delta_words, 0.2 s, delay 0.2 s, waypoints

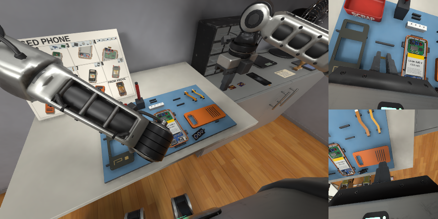R 223 268 361, 0 100 0, 91 0 41, 0. L -71 374 223, -25 80 55, 92 0 40, 16. Base. Head -15 47. Camera 409, 0 74 68, 100 0 0

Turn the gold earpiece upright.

R right 0 tipaway 0 open 1 L left 2 down 1 away 5 tipnear 26 tipright 11 close 2 B500500500 E499500
